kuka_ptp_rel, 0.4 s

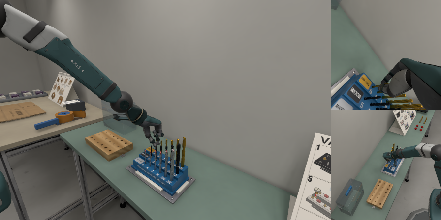R joints 35 24 113 0 -22, 530 -332 109, -1 -27 -96, 95 -30 7, 0, tips 15 37 124, 16 54 126, 6 43 66. Torso joints 618. Base. Camera 15 -613 460, 85 40 -33, 44 -90 2

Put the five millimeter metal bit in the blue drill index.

GRIP(9.0)
SET_thumb({thumb_x -0.3, thumb_y -7.1, thumb_z 0.1})
SET_index({index_x -1.2, index_y 9.6, index_z -0.6})
SET_middle({middle_x 0.0, middle_y 1.0, middle_z 4.1})
